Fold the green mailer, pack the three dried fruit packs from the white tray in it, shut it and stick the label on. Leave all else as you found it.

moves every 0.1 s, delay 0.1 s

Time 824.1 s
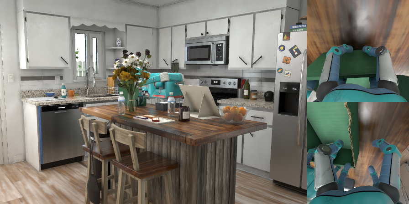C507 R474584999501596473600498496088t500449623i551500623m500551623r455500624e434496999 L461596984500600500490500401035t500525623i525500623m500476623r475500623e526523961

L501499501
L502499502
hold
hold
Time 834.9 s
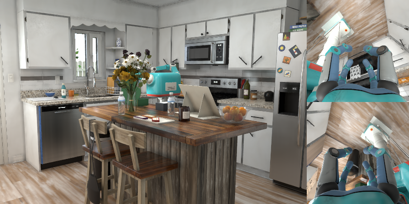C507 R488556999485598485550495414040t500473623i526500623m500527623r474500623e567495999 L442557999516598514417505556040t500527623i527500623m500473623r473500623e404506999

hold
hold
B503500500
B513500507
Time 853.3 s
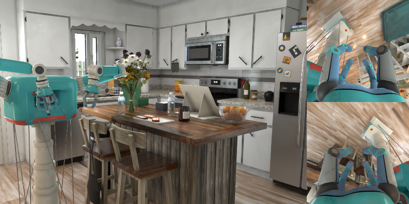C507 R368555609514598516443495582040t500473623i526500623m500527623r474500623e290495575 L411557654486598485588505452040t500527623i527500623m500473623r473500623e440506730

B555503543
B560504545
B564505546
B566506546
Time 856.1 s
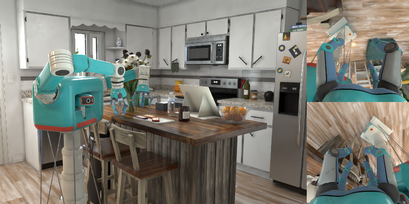C507 R455555600507598520416495554040t500473623i526500623m500527623r474500623e400495539 L480558681494598484599504489095t500555623i554500624m500446624r446500624e471507760

L506501553503500499500
L506501552503500499500
L507501551503500499500
L507501551503500499500
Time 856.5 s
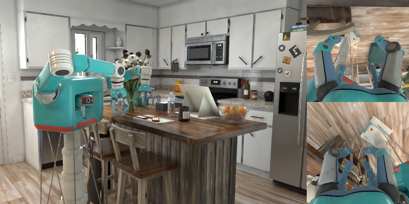C507 R455555600507598520416495554040t500473623i526500623m500527623r474500623e400495539 L484559706496599488599503489101t500557623i557500623m500443623r443500623e460507777

L506500551503500499500
L506501551503500499500
L506501552503500499500
L507501552502500499500
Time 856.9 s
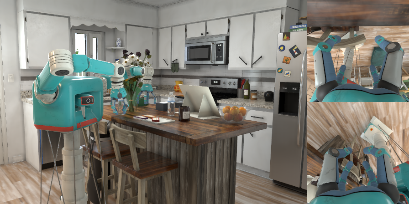C507 R455555600507598520416495554040t500473623i526500623m500527623r474500623e400495539 L486560726497600492599502489101t500557623i557500623m500443623r443500623e446507789

L507501551502500499500
L507501551503500499500
L507501552503500499500
L507501552503500499500
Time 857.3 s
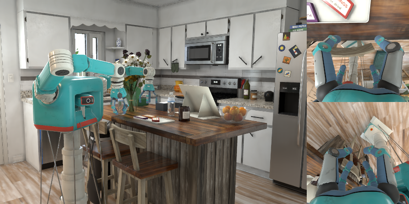C507 R455555600507598520416495554040t500473623i526500623m500527623r474500623e400495539 L489561748498600495599502489101t500557623i557500623m500443623r443500623e434506796

L506501552503500498500
L506501551503500498500
L507501550503500499500
L507501547502501499500
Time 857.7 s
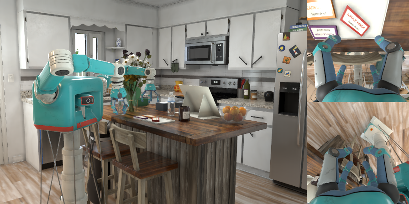C507 R455555600507598520416495554040t500473623i526500623m500527623r474500623e400495539 L492562773499600499599500489101t500557623i557500623m500443623r443500623e425504798

L504500530
L501499510501500499500
hold
hold
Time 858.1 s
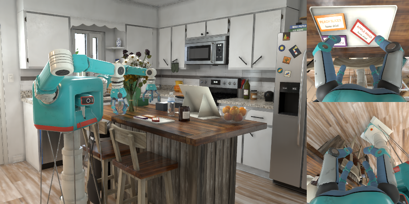C507 R455555600507598520416495554040t500473623i526500623m500527623r474500623e400495539 L493562778500600500599500488101t500557623i557500623m500443623r443500623e424504799

hold
L499498501
L498501507500499500500
L497507519
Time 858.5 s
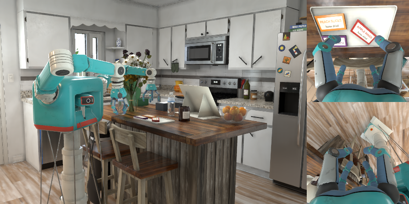C507 R455555600507598520416495554040t500473623i526500623m500527623r474500623e400495539 L493562779500600500599500489101t500557623i557500623m500443623r443500623e423504799

L495512531500498500500
L494515539500497500500
L493517542500496500500
L493518543500497500500
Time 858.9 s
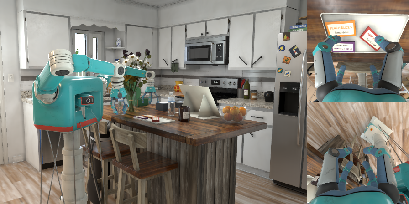C507 R455555600507598520416495554040t500473623i526500623m500527623r474500623e400495539 L490570797500600500600500494101t500557623i557500623m500443623r443500623e419503799

L494520539500497500500
L495525532
L497530521501498500500
L498533509
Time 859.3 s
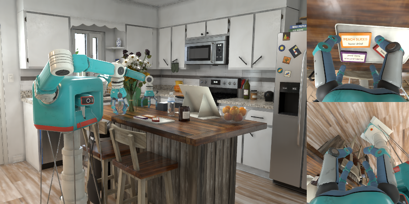C507 R455555600507598520416495554040t500473623i526500623m500527623r474500623e400495539 L488582809500600500600500497101t500557623i557500623m500443623r443500623e421504800

L499526502
L499512500
hold
hold
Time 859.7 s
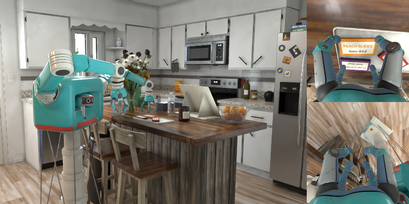C507 R455555600507598520416495554040t500473623i526500623m500527623r474500623e400495539 L488587809500600500600500497101t500557623i557500623m500443623r443500623e423505799

hold
hold
L500507500t500499500i498500500m500502500r501500500
L499515500
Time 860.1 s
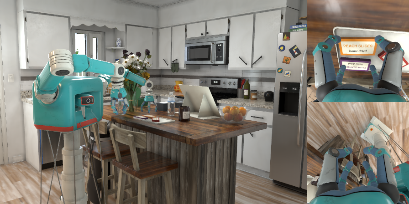C507 R455555600507598520416495554040t500473623i526500623m500527623r474500623e400495539 L488590809500600500600500497100t500557623i557500623m500443623r443500623e423506799

L499519500t500499500
L500517499
L499513499r501500500
L499509500
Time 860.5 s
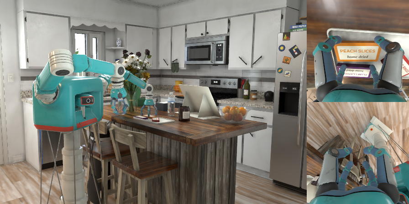C507 R455555600507598520416495554040t500473623i526500623m500527623r474500623e400495539 L488596809500600500600500497098t500556623i556500623m500444623r444500623e426507799

L500508500
L500507500
hold
L499500501
